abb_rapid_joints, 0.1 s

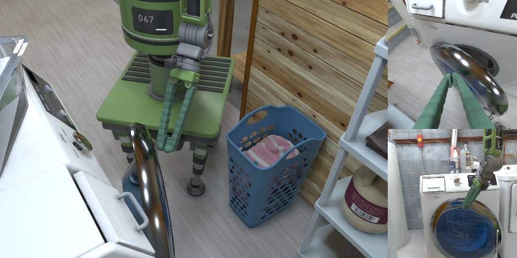R joints -29 59 120 -137 37 0, 625 161 774, 59 -14 -80, -23 -97 0, 0. Torso joints 47. Camera 1317 390 1509, -72 -16 -68, -21 98 0
MoveAbsJ [-29.2,58.9,120.5,-137.1,36.7,-0.4], vmax, fine, tool0;
g_MoveTo 0.0;
Set_torso [46.6];

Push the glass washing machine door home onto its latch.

MoveAbsJ [-26.0,59.0,120.1,-136.0,36.5,-0.7], vmax, fine, tool0;
